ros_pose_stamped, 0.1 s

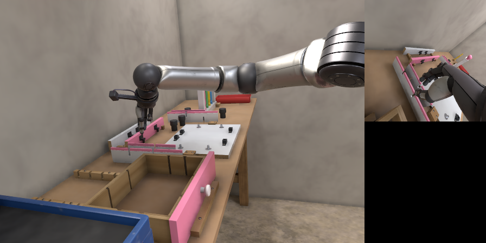R 239 -667 917, 9 -15 -98, -59 -80 7, 19, tips 12 24 105, 20 55 105, 5 55 105, -9 34 55. Base. Camera 637 -6 1135, -63 -73 -27, -74 67 -10
pose: {position: {x: 0.2387, y: -0.6667, z: 0.9166}, orientation: {x: 0.947, y: -0.308, z: 0.067, w: 0.060}}
gripper: {position: 0.0188}
thumb: {thumb_x: 0.0124, thumb_y: 0.0238, thumb_z: 0.1047}
index: {index_x: 0.0197, index_y: 0.0552, index_z: 0.1052}
middle: {middle_x: 0.0051, middle_y: 0.0550, middle_z: 0.1050}
ring: {ring_x: -0.0086, ring_y: 0.0338, ring_z: 0.0554}
base: {forward: 0.0000, left: 0.0000, turn_left: 0.000}

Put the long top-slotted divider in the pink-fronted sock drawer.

pose: {position: {x: 0.2276, y: -0.6868, z: 0.8957}, orientation: {x: 0.889, y: -0.446, z: 0.067, w: 0.078}}
index: {index_x: 0.0197, index_y: 0.0553, index_z: 0.1052}
middle: {middle_x: 0.0051, middle_y: 0.0552, middle_z: 0.1050}
ring: {ring_x: -0.0086, ring_y: 0.0337, ring_z: 0.0546}
